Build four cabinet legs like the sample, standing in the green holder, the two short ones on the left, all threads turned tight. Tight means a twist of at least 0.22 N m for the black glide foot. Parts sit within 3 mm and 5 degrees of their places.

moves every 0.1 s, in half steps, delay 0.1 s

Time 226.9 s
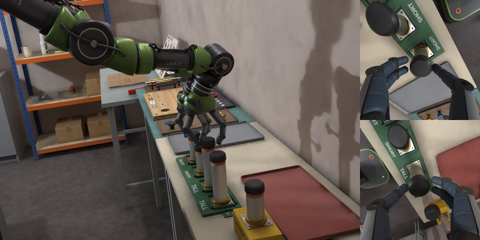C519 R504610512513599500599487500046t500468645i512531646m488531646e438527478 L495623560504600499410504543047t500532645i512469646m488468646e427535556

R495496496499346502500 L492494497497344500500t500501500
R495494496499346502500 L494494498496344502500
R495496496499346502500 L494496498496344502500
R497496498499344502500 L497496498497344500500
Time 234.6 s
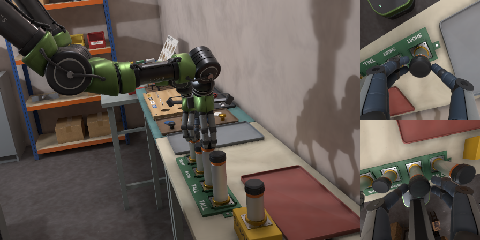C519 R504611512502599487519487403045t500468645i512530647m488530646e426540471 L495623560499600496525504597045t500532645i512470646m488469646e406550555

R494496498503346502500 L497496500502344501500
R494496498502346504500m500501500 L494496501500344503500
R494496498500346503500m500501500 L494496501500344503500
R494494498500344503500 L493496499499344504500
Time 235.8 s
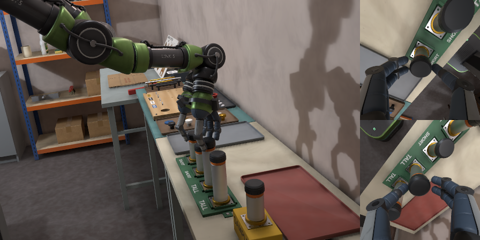C519 R504611512505599512539487591047t500468645i512531647m488531646e434529483 L495623560503600503425504433047t500533645i512468646m488469646e425537564

R498498496500344500500 L498498496497344498500
R498498496500344500500 L498498496497344498500
R500498497500344500500 L498496496497342498500
R500498500500344497500 L498496496500342497500
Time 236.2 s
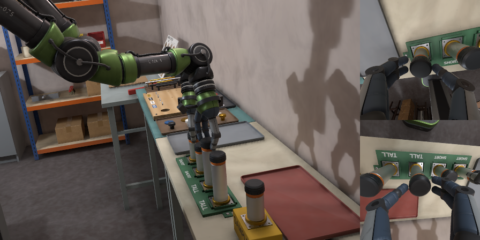C519 R504610512494599512457487589048t500467645i512532647m488531646e425538480 L495623560499600504501504400048t500533645i512468646m488469646e411547566

R500498500500346497500 L500498497500344497500
R500498500501350498500 L501498498501348496500
R500500500501356498500 L501498498501356496500
R501500498501380498500 L502496497501380493500
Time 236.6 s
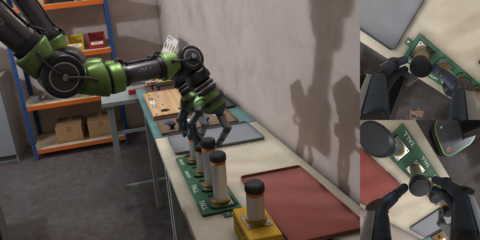C519 R504610512487599503405487527048t500467645i512532647m488531646e418544475 L494623560495600503576505435048t500533645i512468646m488469646e398554563

R501498498502420497500 L504496498501422493500
L502496497
R498498499
L498498499501496498500
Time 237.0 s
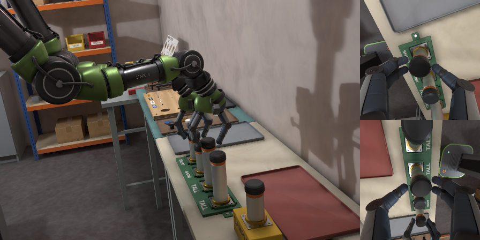C519 R505610512489599497404488475048t500467645i512532647m488531646e416546472 L495623560497600500598503482048t500533645i512468646m488469646e393555561

hold
hold
R498498499500502500500t500503500i500497500m500497500 Lt500498500i500503500m500503500
R496498499500506500500t500505500i500495500m500495500 L498498499500504500500t500496500i500505500m500504500
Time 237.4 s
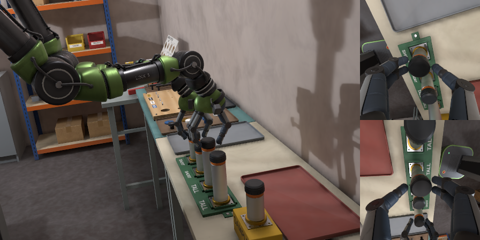C519 R504610512489599497404488473048t500467645i512532647m488531646e416547472 L495623560498600501599503483048t500533645i512468646m488469646e393555561

R497498500500516500500 L498498499500514500500m500504500
R496498499500530500500t500505500i500495500m500495500 L498498499500530500500t500496500i500504500m500504500
R497498498500564500500t500502500i500498500m500499500 L496498499500564500500t500496500i500503500m500499500
R498498496498596499500t500510497i500493498m500493498 L496500499500598500500i500499500m500499500
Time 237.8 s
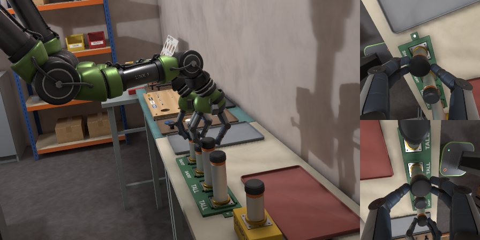C519 R504610512488599498402488483039t500472645i512527647m488527647e416546472 L495623560497600501597503474040t500529645i512473646m488472646e393555561

R498500496498626499500t500518494i500487496m500487496 L498500499500626500500t500494499i500505499m500505499
R500498497498642499500t500518494i500487496m500487496 L498500499500642500500t500485496i500512497m500513497
R500498497498650499500t500518494i500486496m500486496 L500498497498650499500t500478492i500519495m500519495
R498496496497652498500t500517495 L500496497497652500500t500480493i500515496m500516496
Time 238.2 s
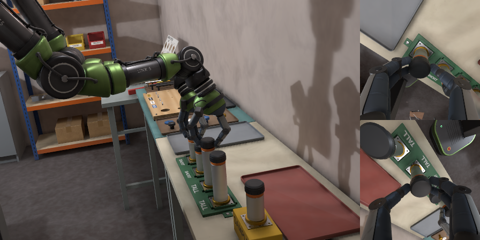C519 R504611512489599506412487546035t500474644i512526646m488526646e418544475 L495624560498600504561504421035t500527645i512475646m488474646e398553563

R495496496497652498500m500487497 L498496499497654500500t500481494
R495496496497652498500t500516495 L497496498497654500500t500483495i500513497m500514497
R495496496498654499500 L496496499497654500500t500484495i500512497m500513497
R495496496497654500500 L496496499499652502500t500485496i500511497m500512497
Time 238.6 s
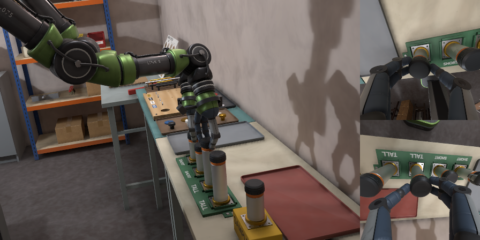C519 R504611512498599512475488596035t500474644i512526646m488526646e425538480 L495624560502600504481504402035t500526644i512476646m488474646e411547566

R495496496499654502500 L496496499499652502500t500486496
R494496498499652502500 L496496499500652503500t500487496i500510497m500511497
R494496498499652502500 L496496499500654503500
R491496498499652502500 L497496500500654503500t500487497
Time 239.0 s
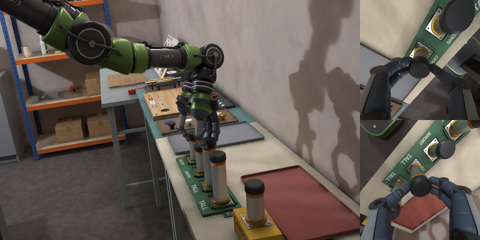C519 R504611512508599510554487583035t500474644i512526646m488526646e435528483 L495624560504600501415504447035t500527645i512476646m488474646e425537564

R491498498500654503500t500515496i500487497 L497496500502654501500
R491498498502654501500 L496496502502654501500
R492498501502654501500 L494498501503654500500
R494498501503654500500i500488497m500488497 L496498499503654500500
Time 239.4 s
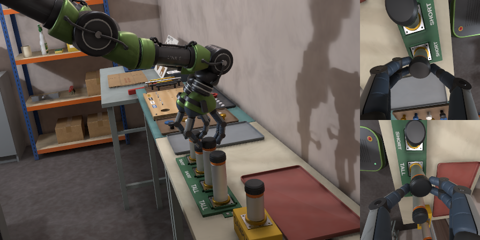C519 R504611512512599501598488516035t500473645i512526646m488525646e440523482 L495624560503600497404504528035t500527645i512476646m488475646e431532559

R495498504503654500500 L496498499503652500500
R496498502503654500500t500515496 L497498500503652500500
R498498503503654500500 L497498500503652500500
R499498504504654498500 L497498500503654500500i500508498m500510498
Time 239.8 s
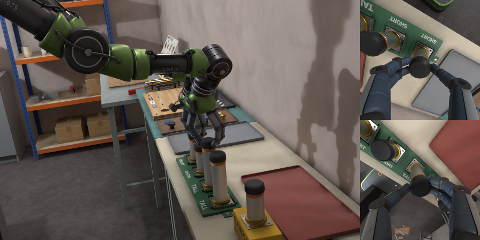C519 R504611512509599491577487438035t500473645i512526646m488526646e435531476 L495624560501600496456504590035t500527645i512476646m488475646e421540555

R500500503502654497500 L497498500504654498500
R499500502502654497500 L497498500502654497500
R500500500502654497500 L498498499502652497500
R500500500502654497500 L498498499501652498500t500488497m500509498
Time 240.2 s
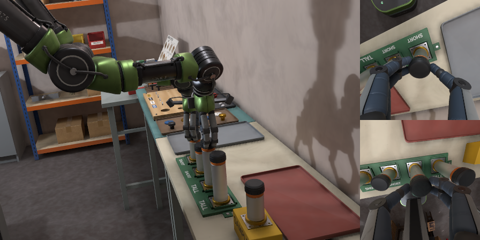C519 R504611512499599487506487401035t500473645i512526646m488526646e426540471 L495624560498600496538504592035t500527645i512476646m488474646e406550555

R503500500501650496500 L500498500501648498500
R503500500501644496500 L500498500500642497500t500489497
R502500501501616496500 L502496501501614496500i500508498
R502498501501574496500 L500496500499572494500
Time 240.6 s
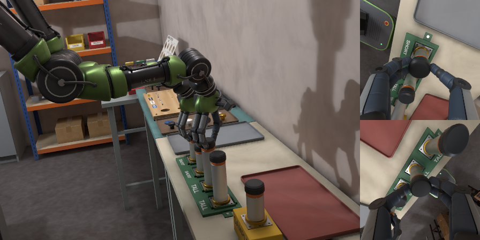C519 R504611512490599491432487428035t500473645i512526646m488526646e419545470 L495624560495600499593505537035t500527645i512475646m488474646e396554558

R500498500 L500496500t500491497i500506498m500508498
L500496500500514497500t500493498i500505499m500506499
Rt500514496i500489497m500489497
Lt500492498i500506499m500507499
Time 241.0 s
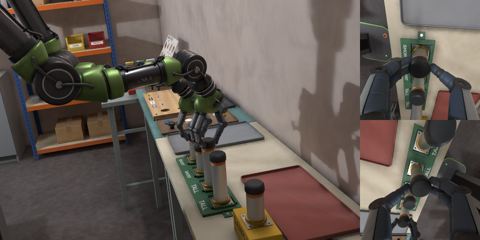C519 R504611512490599494417488445035t500473645i512526646m488526646e417546470 L495624560497600500599503515036t500527645i512475646m488474646e393555560

hold
Rt500510497i500492498m500492498 Lt500494499i500505499m500506499
R498498499498498499500t500503499i500497499m500497499 L498496499500498500500t500498500i500502500m500502500
R497498498500490500500t500499500i500501500m500501500 L498496499500488500500t500501500i500499500m500499500
R496498499500456500500t500498500i500502500m500502500 L497498498500454500500t500502500i500498500m500498500
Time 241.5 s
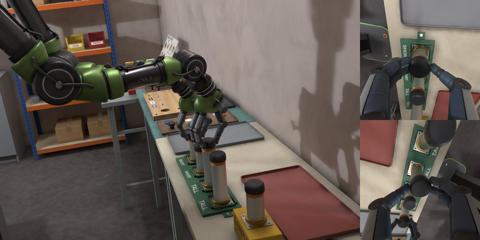C519 R504611512490599493418488444037t500472645i512527646m488526646e416546471 L495623560497600500599503515037t500528645i512474647m488473647e393555560

R496498499500416500500t500497500i500503500m500503500 L496498499500416500500t500503500i500497500m500497500
R494498501502382501500t500497500i500503500m500504500 L497498498500382500500t500504500i500496500m500496500
R496498499502360501500i500503500m500503500 L497498500503362500500m500497500
R497496500504350501500 L500498500503350500500
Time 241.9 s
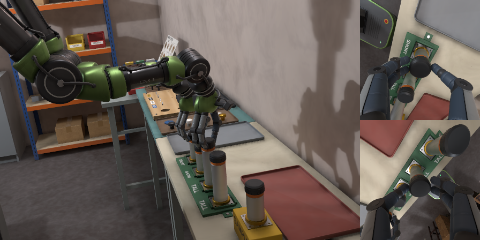C519 R504611512493599489449487415044t500469645i512530646m488529646e418546470 L494624560496600498583504556044t500531645i512471647m488470647e395555558

R497496500504346501500 L500496500503346500500i500498500
R497496500504344501500 L499496502503344500500
R497496500503344502500 L499496502503344500500
R496496499503344502500m500501500 L496496502503344502500
